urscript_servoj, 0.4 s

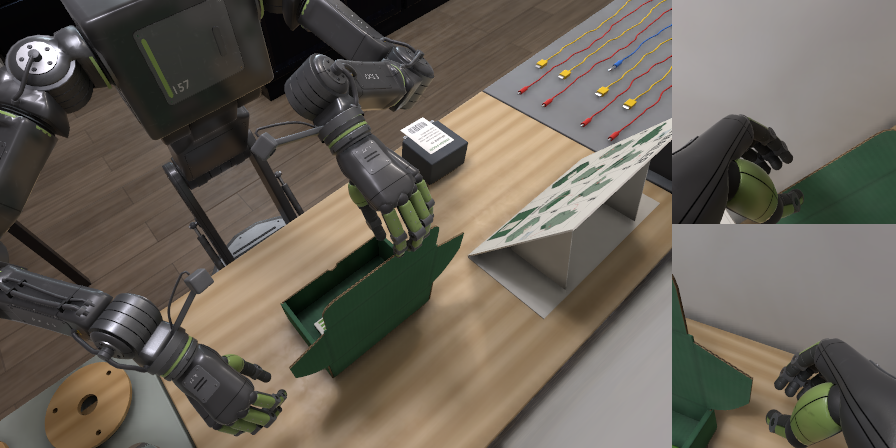R joints 61 53 -68 93 62 -41 49, 592 -204 181, 8 43 -90, 100 1 9, 23, tips 15 28 124, 21 66 125, 4 66 125, -13 66 122, -27 68 109. L joints 66 16 -53 102 17 -95 55, 583 37 331, 32 -1 -95, -95 -1 -32, 30, tips 15 -24 124, 21 -69 125, 4 -70 126, -12 -70 122, -27 -72 109. Torso joints 452. Base. Camera 819 -171 807, -52 28 -81, 60 80 -10
servoj([1.0645, 0.9214, -1.1953, 1.6205, 1.0779, -0.7182, 0.8592]) # right
rq_move(195) # right
set_thumb([0.015, 0.028, 0.124]) # right
set_index([0.021, 0.066, 0.125]) # right
set_middle([0.004, 0.066, 0.125]) # right
set_ring([-0.013, 0.066, 0.122]) # right
set_little([-0.027, 0.068, 0.109]) # right
servoj([1.1465, 0.2746, -0.9274, 1.7887, 0.3042, -1.6656, 0.9679]) # left
rq_move(175) # left
set_thumb([0.015, -0.024, 0.124]) # left
set_index([0.021, -0.069, 0.125]) # left
set_middle([0.004, -0.070, 0.126]) # left
set_ring([-0.012, -0.070, 0.122]) # left
set_little([-0.027, -0.072, 0.109]) # left
set_torso([0.452])
set_base([0.000, 0.000, 0.0000])

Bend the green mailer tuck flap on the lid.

servoj([1.0639, 0.9201, -1.1955, 1.6220, 1.0747, -0.7193, 0.8623]) # right
rq_move(196) # right
servoj([1.1254, 0.2811, -0.9347, 1.7810, 0.2896, -1.6386, 0.9707]) # left
rq_move(182) # left
set_thumb([0.015, -0.026, 0.124]) # left
set_index([0.021, -0.066, 0.125]) # left
set_middle([0.004, -0.067, 0.126]) # left
set_ring([-0.012, -0.067, 0.122]) # left
set_little([-0.027, -0.070, 0.109]) # left
